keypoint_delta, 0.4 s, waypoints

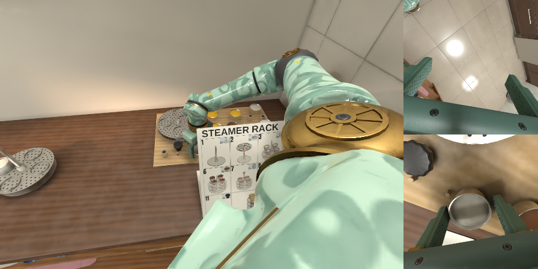R -11 575 478, 1 100 0, 70 -1 71, 66. L -373 282 -64, -13 86 -50, -56 -48 -68, 110. Base. Head -53 46. Camera 610, 0 72 70, 100 0 0

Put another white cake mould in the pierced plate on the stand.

R500500499510501513488501490 L500500500
